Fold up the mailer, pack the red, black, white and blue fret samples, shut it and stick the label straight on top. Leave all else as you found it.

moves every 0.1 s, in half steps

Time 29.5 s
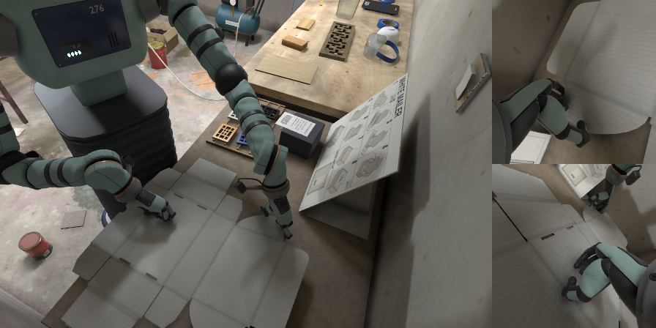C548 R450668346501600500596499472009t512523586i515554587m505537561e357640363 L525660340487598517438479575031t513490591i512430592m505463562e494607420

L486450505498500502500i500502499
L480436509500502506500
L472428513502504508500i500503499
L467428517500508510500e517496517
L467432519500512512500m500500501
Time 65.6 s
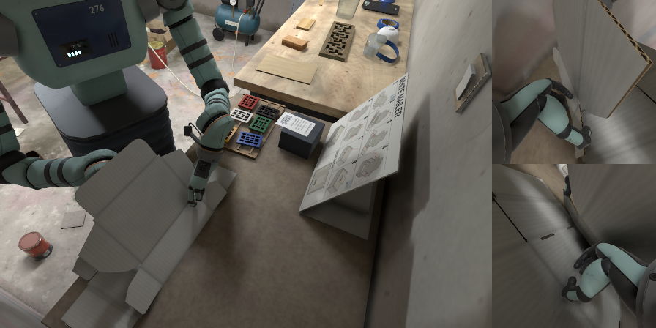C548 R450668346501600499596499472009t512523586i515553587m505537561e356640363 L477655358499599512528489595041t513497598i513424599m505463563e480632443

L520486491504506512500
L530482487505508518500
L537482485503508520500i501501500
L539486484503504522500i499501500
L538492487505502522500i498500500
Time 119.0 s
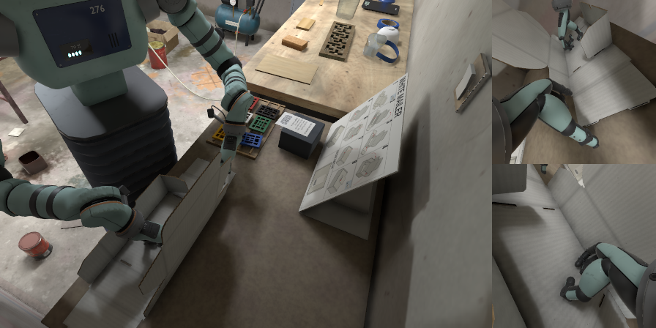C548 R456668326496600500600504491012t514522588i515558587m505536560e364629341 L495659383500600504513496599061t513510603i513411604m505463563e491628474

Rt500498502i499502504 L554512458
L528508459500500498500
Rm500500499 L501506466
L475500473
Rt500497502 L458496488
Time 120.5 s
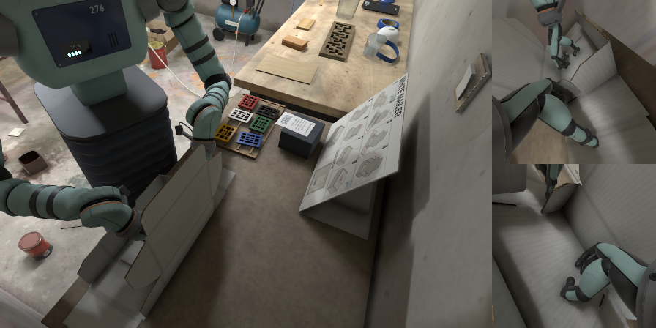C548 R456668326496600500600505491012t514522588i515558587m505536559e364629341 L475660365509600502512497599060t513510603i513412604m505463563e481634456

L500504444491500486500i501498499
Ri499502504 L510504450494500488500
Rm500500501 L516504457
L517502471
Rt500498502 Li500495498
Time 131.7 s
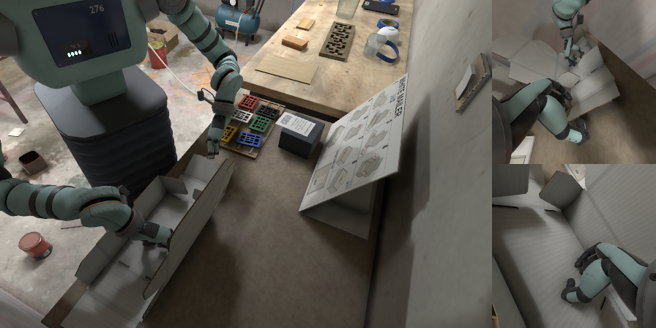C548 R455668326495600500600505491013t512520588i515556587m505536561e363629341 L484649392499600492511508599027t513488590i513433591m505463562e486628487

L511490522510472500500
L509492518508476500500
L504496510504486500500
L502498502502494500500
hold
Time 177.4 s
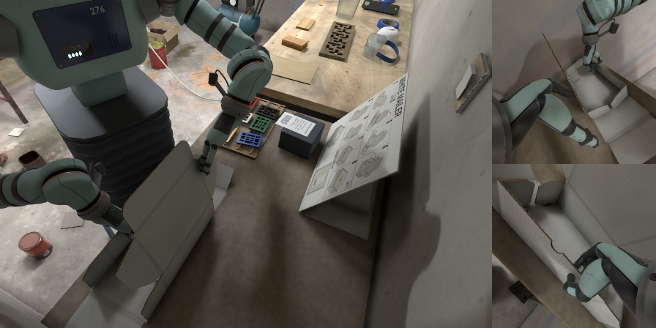C548 R437656328484598508593517467000t515529590i517541590m505538553e352629341 L486620362487598512538494592081t513510603i517411604m503410605e510603444

L451510520487502470500
L457512518487500470500
L465512515489500472500e486524509
L470510513491502478500i501499500
L482506509494502488500
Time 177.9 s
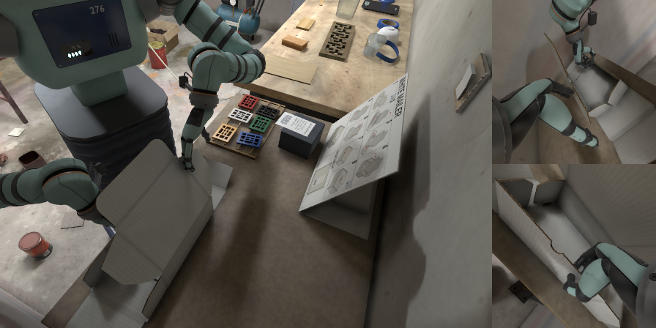C548 R437656328484598508593517467000t515529590i517540590m505538553e352629341 L476623366513599500536495593081t513510603i517411604m503410605e508609447

hold
L498500500
hold
L498498500
hold
Li502498499
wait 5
Li501496499
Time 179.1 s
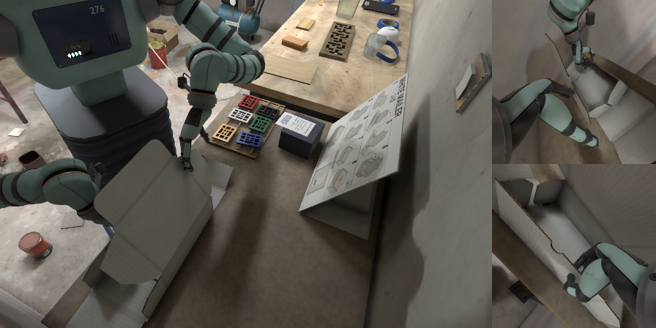C548 R437656328484598508593517468000t515529590i517540590m505538553e352629341 L476624366515599499537496593081t513510603i518412605m503410605e507609447

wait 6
Li501500500
hold
hold
hold
Li501501500
hold
hold
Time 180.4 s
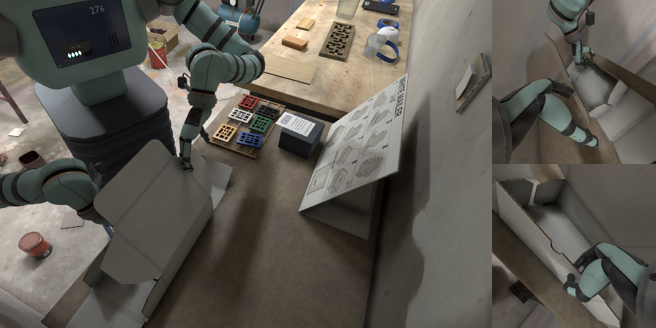C548 R437656328484598508593517468000t515529590i517540590m505538553e352629341 L476624366515599499537496593081t513510603i518410604m503410605e507609447

hold
Li501501501
hold
Li501502500
hold
L504496498502500502500
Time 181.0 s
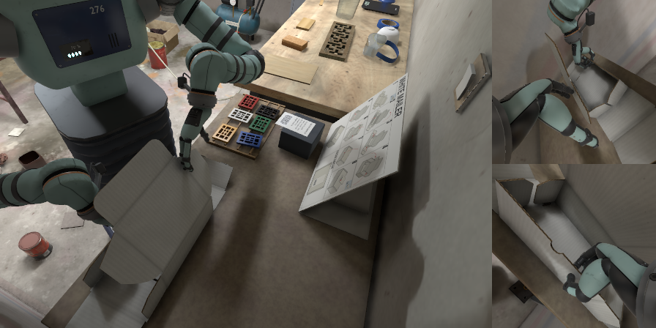C548 R437656328484598508593517468000t515529590i517540590m505538553e352629341 L476624366515599499537496593081t513510603i518411604m503410605e507609447

L516490493508500512500
L528486489511500524500i500504501
L535484485513500530500i500506502
L539484482513500532500i500507502
L539486482513500530500i500506502
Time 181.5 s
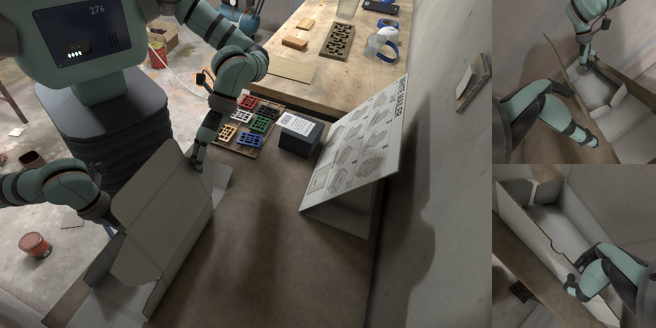C548 R437656328484598508593517468000t515529590i517540590m505538553e352629341 L482621363496600508538494592081t513510603i518415605m503410605e510604445

L537490485511500526500
L532494487509500520500i500496500
L528494489507500516500i500493499
L524496491505500514500i500493498
L524498493504500512500
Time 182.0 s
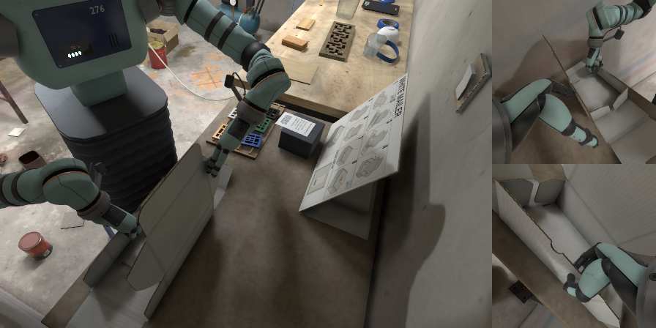C548 R437656328484598508593517468000t515529590i517540590m505538553e352629341 L491619360474595517540494592081t513510603i518412605m503410605e511600441

L526500499506498510500
L526500505504498510500
L526500509504500512500
L520500509504500510500
L510498504
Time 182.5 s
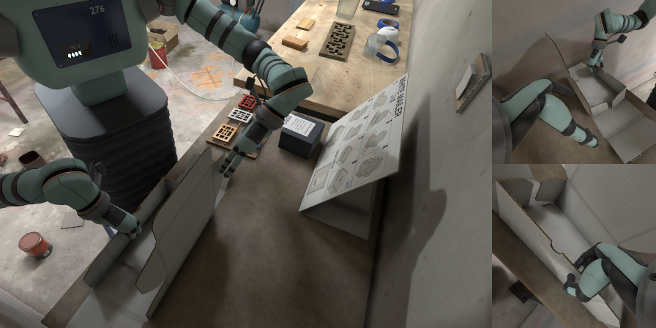C548 R437656328484598508593517468000t515529590i517540590m505538553e352629341 L498620360464591522540494592081t513510603i518414605m503410605e512598440

hold
hold
hold
hold
Rt502522485i504482486
L498498500
hold
L498498500
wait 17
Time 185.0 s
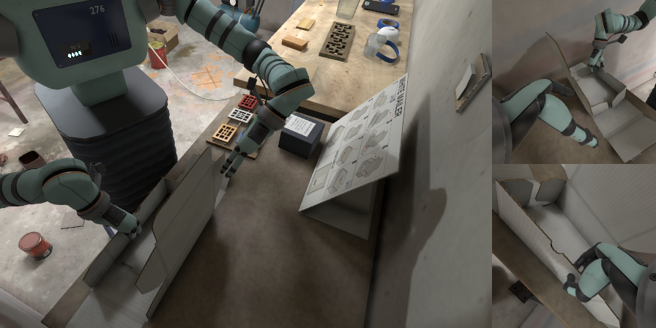C548 R437656328484598508593517468000t515529590i517540590m505538553e352629341 L498620360464591522540494592081t513510603i518412605m503410605e512598440

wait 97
Rt502522484i504483487
hold
hold
hold
hold
hold
hold
hold
hold
L507502522500500498500
L516508547498500494500e506516544
L525510567496500492500
L527514579496498490500
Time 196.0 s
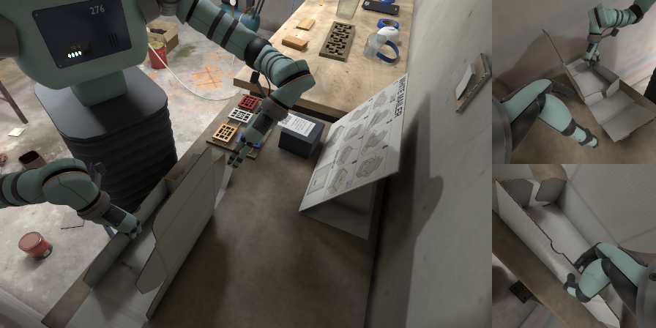C548 R437656328484598508593517468000t515529590i517540590m505538553e352629341 L503622372468593519539494592081t513510603i518412605m503410605e513601449

L511520582497490486500
L491526578499484482500
L473530571499478480500e481528591
L458532564499474480500
L452532558499472480500
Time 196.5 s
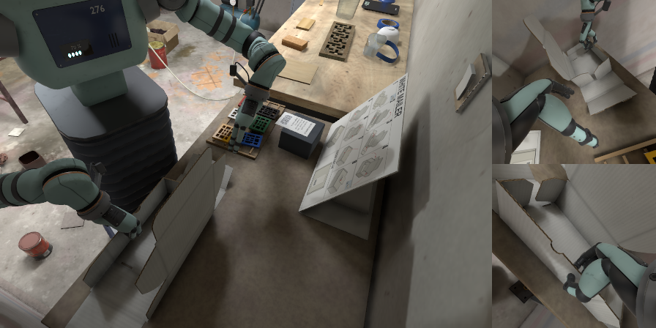C548 R437656328484598508593517468000t515529590i517540590m505538553e352629341 L499630390481597513521491597081t513510603i518412605m503410605e510607475

L452532558499472480500
L452536556501472480500e462524565
L452540550501472482500e456534554
L453546540499474486500
L457552530500474490500
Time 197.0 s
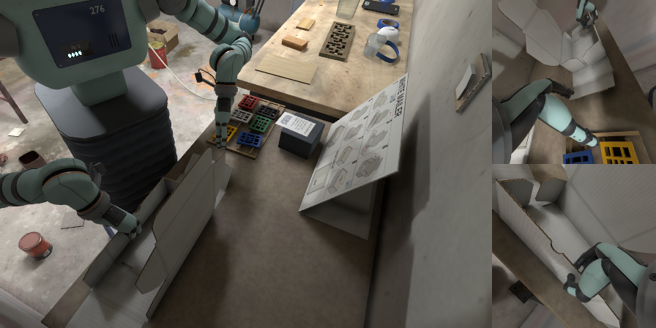C548 R437656328484598508593517468000t515529590i516540590m505538553e352629341 L486643404496600509490491599081t513510603i518412605m503410605e499615493

L465548519500478492500
L474544511500486494500
L484546505502492498500
L490548496500498498500
L489532480498500498500
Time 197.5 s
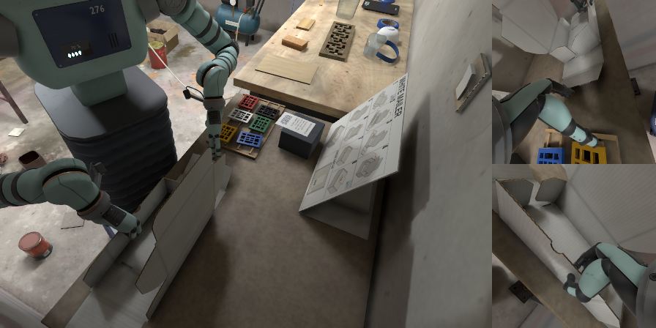C548 R437656328484598508593517468000t515529590i517540590m505538553e352629341 L481656406499600508480492598081t513510603i518412605m503410605e487624497

L485514469494500498500
L480506461488500498500
L476504459484500497500
Rt504521486i505482483 L474510455482502497500i503494498
L480504457482504497500i501497499m503497500
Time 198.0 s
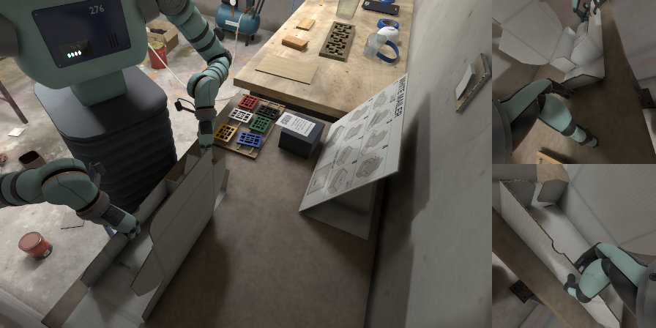C548 R436656328484598508593517468000t514529590i516540591m505538553e352629341 L476659394502600494479506598081t513510603i518412605m503411605e481630491

L485484467484506497500
L489468472488508498500
L495458472492516498500
L497452466496526500500m499500500
L496456460500532500500i502495498m499501500
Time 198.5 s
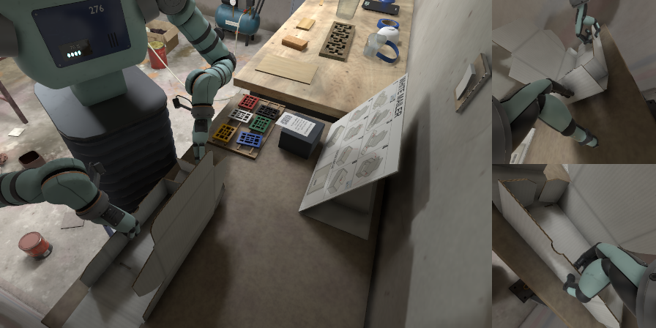C548 R436657328484598507593517467000t515528590i517540590m506538553e351629341 L474650387502599486491514599081t513510603i516415605m504409605e485630485

L496464454500532500500i503494498e550478444
Ri505482485 L494470452500532502500i503494498e542480444
R498506504 L492478454500530502500i502493498
L492484460500526500500i502495498
L495490466500520500500
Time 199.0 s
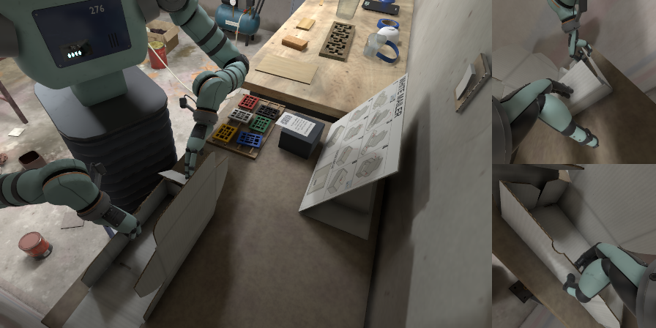C548 R437657328484598508593518468000t515528590i517540590m506538553e352629341 L472643373497599486521514597081t513510603i518408603m503410605e497624470

L495494480500512500500
hold
Li500501500
Li500502501
L500498500i499503501
hold
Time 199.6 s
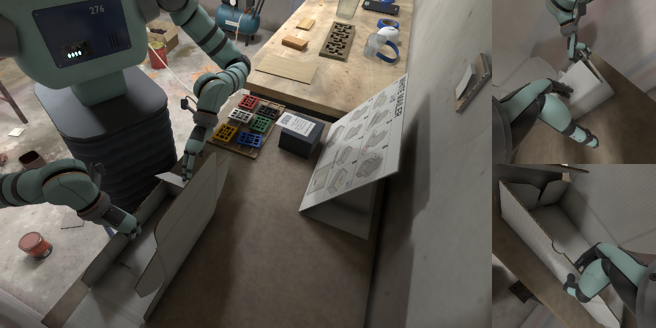C548 R436657328484598508593518468000t515528590i517540590m506538553e352629341 L472643372497599486524514596081t513510603i519409603m503410605e498623467

Li499503501
hold
Li500502501
hold
Li500502500
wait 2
Li500499500m500499500
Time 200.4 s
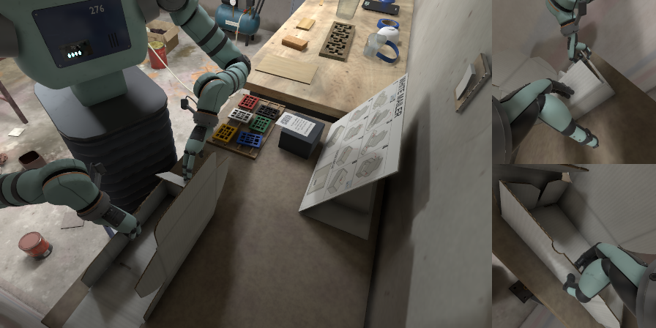C548 R436657328484598508593517468000t515528590i517540590m506538553e352629341 L472643372497599486524514596081t513510603i518412604m504411605e498623467

hold
Li500499500
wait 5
Li499499499
hold
Li500499500
hold
hold
Li500501500
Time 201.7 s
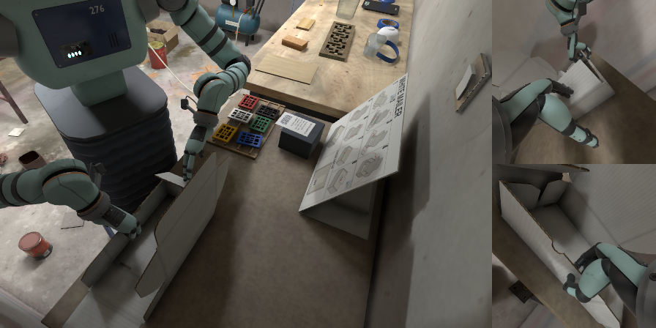C548 R436657328484598508593517468000t515528590i517540590m506538553e352629341 L472643372497599486524514596081t513510603i518410604m504410605e498623467

Lm499500499
Li500501500
hold
Lm500500501
Li501500500
hold
Lm501500500
hold
hold
Li499500500
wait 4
Li500501500
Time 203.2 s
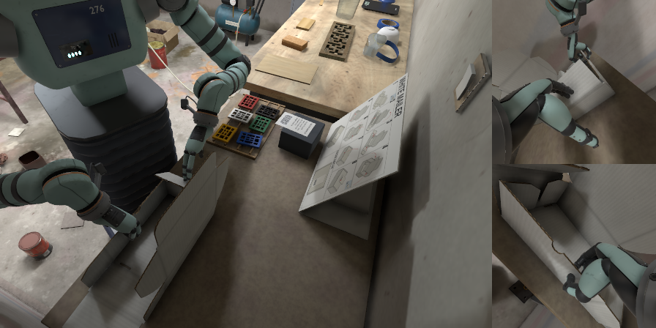C548 R436657328484598508593517468000t515528590i517540590m506538553e352629341 L472643372497599486524514596081t513510603i518411604m504410605e498623467

Rt502522486i504482485 Li500502500
Li500503501
hold
Li500499500
Li500498500
hold
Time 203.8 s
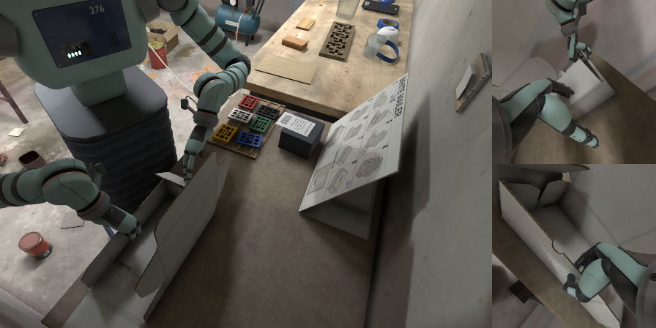C548 R436657328484598508593517467000t515528590i517540590m506538553e352629341 L472643372497599486524514596081t513510603i518412604m504410605e498623467

Li500498500
hold
hold
hold
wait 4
Li500498499
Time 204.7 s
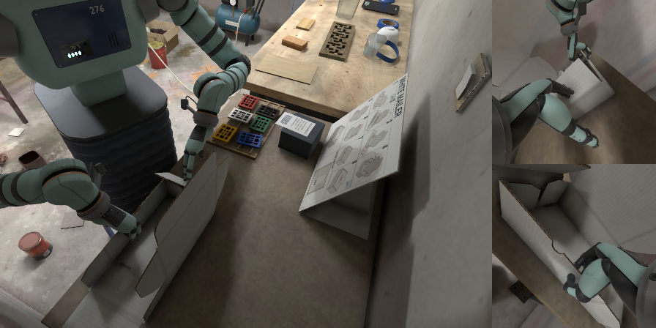C548 R436657328484598508593517467000t515528590i517540590m506538553e352629341 L472643372497599486524514596081t513510603i518412604m504410605e498623467

hold
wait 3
Li501496498m499500500
hold
hold
Li501495498
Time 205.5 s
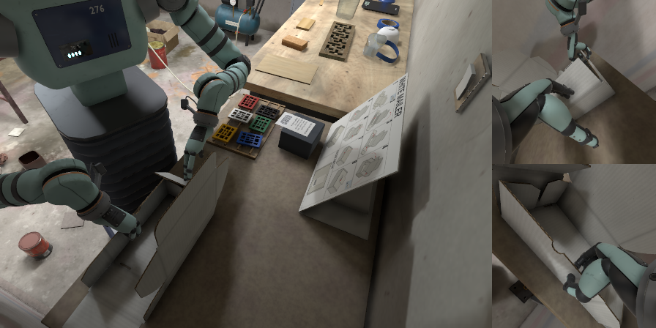C548 R437657328484598508593517467000t515528590i517540590m506538553e352629341 L472643372497599486524514596081t513510603i518412605m503411605e498623467

hold
Lm501500500
hold
hold
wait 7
Li500497498
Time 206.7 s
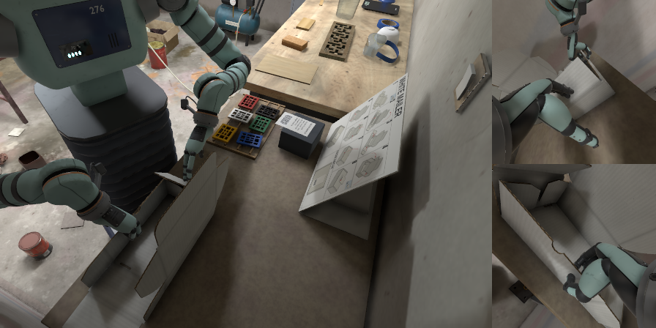C548 R437657328484598508593517467000t515528590i517540590m506538553e352629341 L472643372497599486524514596081t513510603i518410604m504411605e498623467

hold
Li500497499
hold
Li500498499
hold
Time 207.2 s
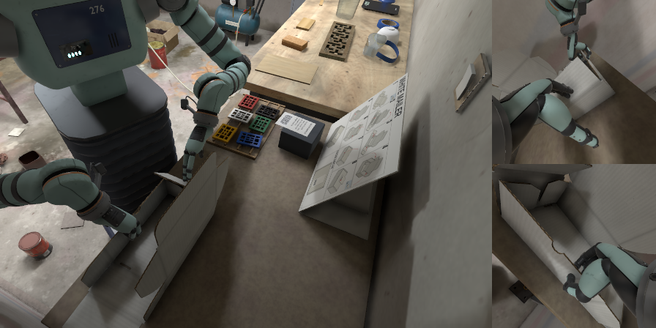C548 R437657328484598508593517467000t515528590i517540590m506538553e352629341 L472643372497599486524514596081t513510603i518409603m504411605e498623467

hold
hold
Li500501500
hold
hold
Li499501501
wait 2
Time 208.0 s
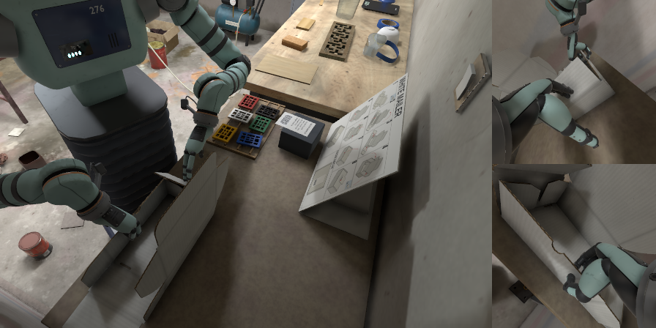C548 R437657328484598508593517467000t515528590i517540590m506538553e352629341 L472643372497599486525514596081t513510603i517410604m504411605e498623467

Li500501500
hold
Li500501500
hold
hold
hold
Li501500500
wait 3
Li501501500
Li500502500
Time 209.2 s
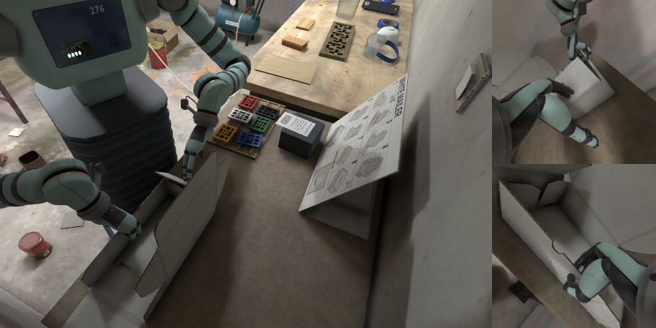C548 R437657328484598508593517467000t515528590i517540590m506538553e352629341 L472643372497599486524514596081t513510603i518412604m504411605e498623467

Li500503501
Li500504501
Li500505501
Li500501501
Li500496499
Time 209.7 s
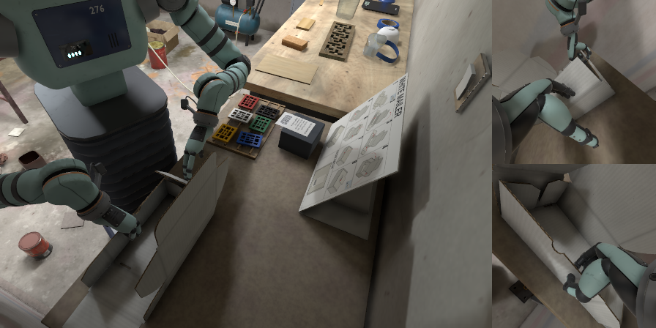C548 R437657328484598508593517467000t515528590i517540590m506538553e352629341 L472643372497599486524514596081t513510603i518416605m504411605e498623467

Li500494499m499499500
hold
Li500496499
hold
Lm501500500
Li500498499
hold
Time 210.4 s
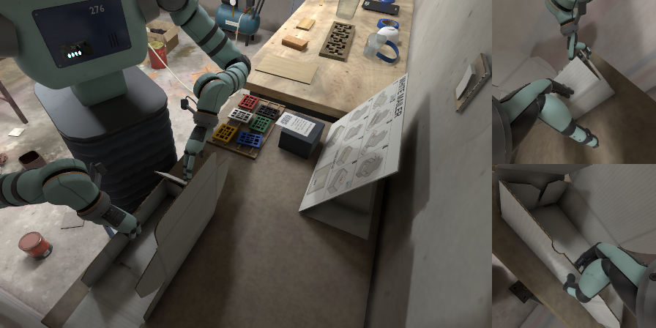C548 R437657328484598508593517467000t515528590i517540590m506538553e352629341 L472643372497599486524514596081t513510603i518411604m504410605e498623467

hold
Li500497499
hold
hold
L497500476500514500500t500492501i500502500m500503500
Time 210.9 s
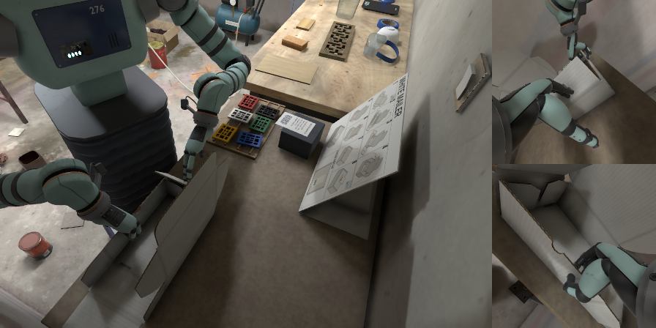C548 R437657328484598508593517467000t515528590i517540590m506538553e352629341 L472643372497599486524514596081t513510603i518411604m504410605e498623467

L496500454500526500500t500487501i500509501m500509500
L494504452500524500500t500485501i500513501m500512500
L490510460496516502500t500493500i500512500m500512500
L489514472494508502500t500495500i500505500m500505500
L491516482492502502500t500495500i500502500
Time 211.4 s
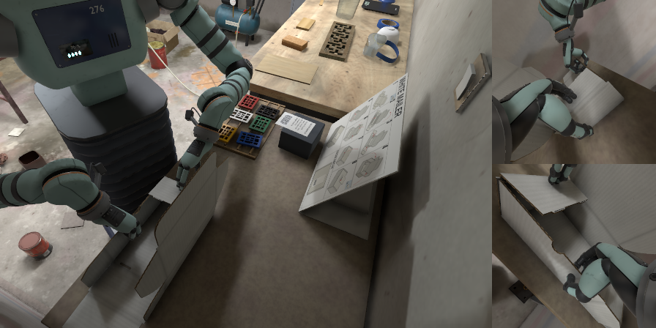C548 R436657328484598508593517467000t515528590i517540590m506538553e352629341 L470645361493599485541517590056t513496604i518426605m504428604e499622457

L493518486494500502500t500498500i500501500m499500501
L494520488496500502500m499500501
L494520490494500502500
L496518494494498502500m500500501
L498512498496498502500
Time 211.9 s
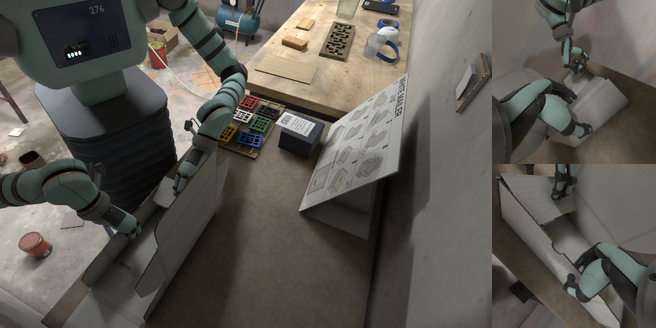C548 R436657328484598508593517467000t515528590i517540590m506538553e352629341 L468650357491597479540523588054t513493604i518427605m503427605e495625457

hold
hold
hold
L498508498498500500500m500501500
L498516496i500501500
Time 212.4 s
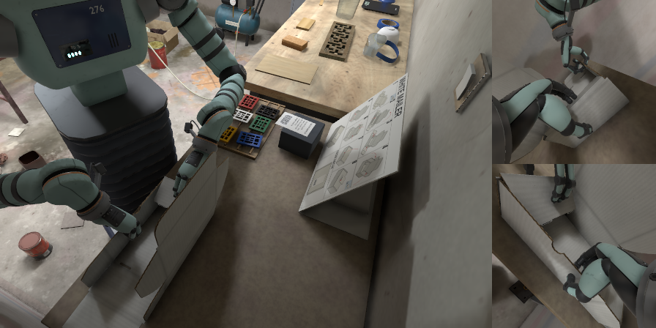C548 R436657328484598508593517467000t515528590i517540590m506538553e352629341 L468651357490597477540525588054t513493604i518427605m503427605e494626457

L498518498m501502500e486512501
L498514502500500500500
L500508502
hold
Lm500501500
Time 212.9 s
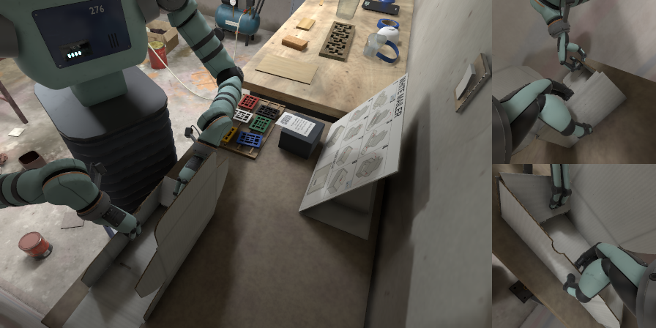C548 R437657328484598508593517467000t515528590i517540590m506538553e352629341 L468654356490597476540526588054t513493604i518427605m504428605e492628458

hold
L500498502500500498500t500497500
L498496502502500488500t500495500m499500500
L498494500501498476500t500495500
L498496500501498470500t500495500
L498500500501498468500t500496500
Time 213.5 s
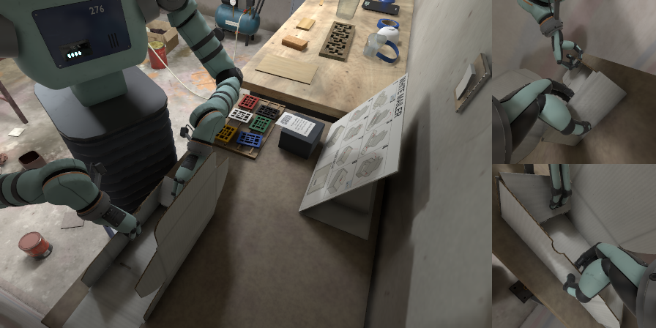C548 R436657328484598508593517467000t515528590i517540590m506538553e352629341 L468654356505597477543519588049t513489604i518427605m503427605e491628456

L498504500501498470500t500496500
L498504500503496470500t500496500
L498504500501496468500
L498506500501496468500t500497500
L498506500501494470500t500497500
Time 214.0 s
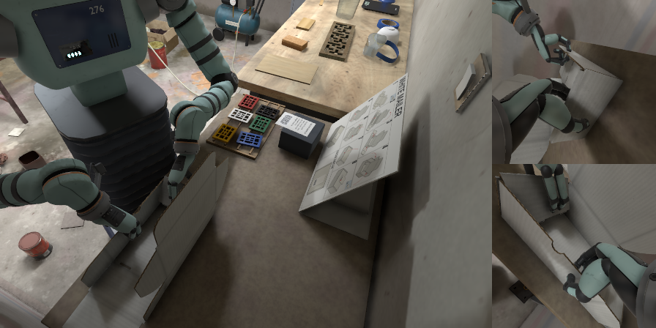C548 R436657328484598508593517467000t515528590i517540590m506538553e352629341 L468655356533592478544506590045t513484604i518426605m503427605e487631453

L498506502501494472500i500502500
L500508502497496474500t499497500i500502500
L502508502493498476500
L502508504493500480500t500498500
L502506504495500486500t500498500
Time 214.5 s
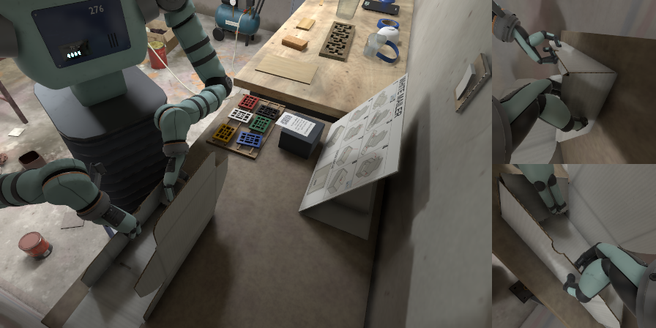C548 R436657328484598508593517467000t515528590i517540590m506538553e352629341 L469656356554581475542501591042t513480604i517423604m503427605e483633454

L504506504t500498500
L504506504t500498500
L506508506t500498500i501504501
L506508506t500498500
L504510504t500498500i501504501
